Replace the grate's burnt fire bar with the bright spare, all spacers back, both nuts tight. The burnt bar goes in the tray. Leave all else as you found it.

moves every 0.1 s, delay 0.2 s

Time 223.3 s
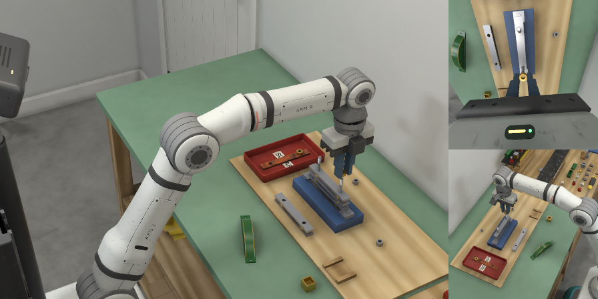C538 R567751554500600500588500547016e482699515

R500507500
R500507500
R500506500
R500504501
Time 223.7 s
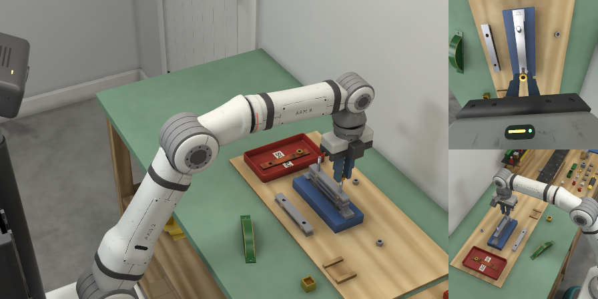C538 R567754554500600500588500547016e482699515

hold
hold
R500505500
R500510500
R499516500
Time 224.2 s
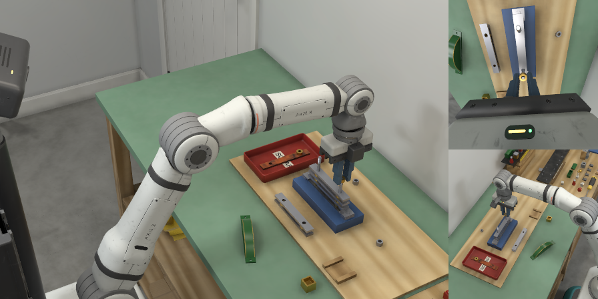C538 R567756554500600500588500547016e482699515

R499518500
R499515500
R500510501
R500505500
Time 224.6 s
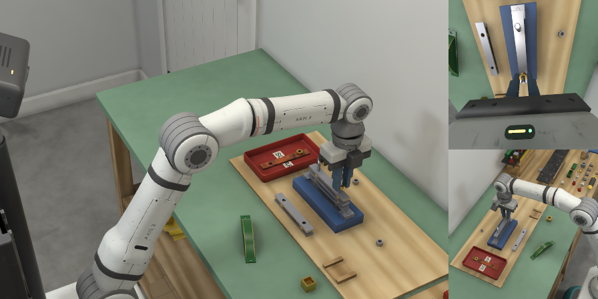C538 R567761554500600500588500547016e482699515

hold
hold
R499500500500500500514
hold
hold
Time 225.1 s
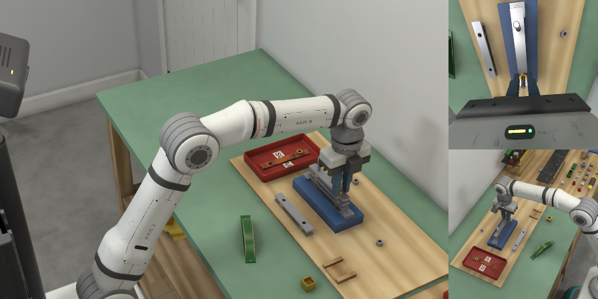C538 R567764554500600500588500547016e482699515

hold
hold
hold
hold
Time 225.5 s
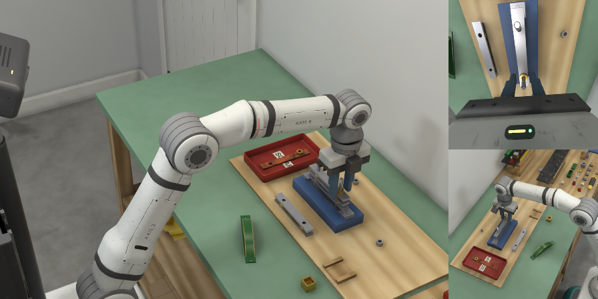C538 R566764554500600500588500547030e482699515

hold
R501493500
R501485500
R500475500
R499470502
R495475514
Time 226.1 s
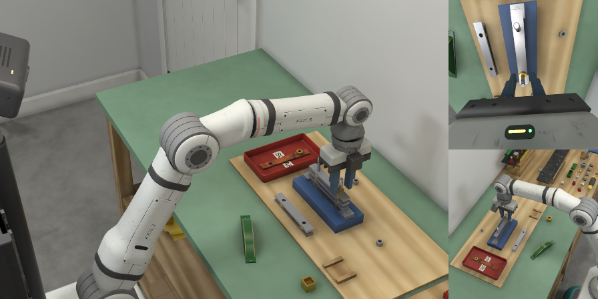C538 R567761554500600500588500547030e482699515

R491486528
R487494542
R484498549
R484500548
